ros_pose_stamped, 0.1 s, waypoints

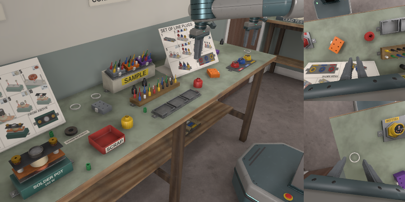R 565 -397 57, 0 0 -100, 35 94 0, 66. L 590 236 127, 0 0 -100, 0 100 0, 16. Base. Camera -172 1404 651, 60 -62 -52, -72 -70 0
right_pose: {position: {x: 0.5652, y: -0.3970, z: 0.0568}, orientation: {x: 0.177, y: 0.984, z: 0.001, w: 0.001}}
right_gripper: {position: 0.0663}
left_pose: {position: {x: 0.5898, y: 0.2362, z: 0.1271}, orientation: {x: 0.001, y: 1.000, z: 0.000, w: 0.002}}
left_gripper: {position: 0.0156}
base: {forward: 0.0000, left: 0.0000, turn_left: 0.000}

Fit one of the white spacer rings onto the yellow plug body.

right_pose: {position: {x: 0.5656, y: -0.3967, z: 0.0277}, orientation: {x: 0.179, y: 0.984, z: 0.001, w: 0.002}}
left_pose: {position: {x: 0.5900, y: 0.2371, z: 0.1267}, orientation: {x: 0.006, y: 1.000, z: 0.001, w: 0.002}}
base: {forward: 0.0000, left: -0.0005, turn_left: 0.000}
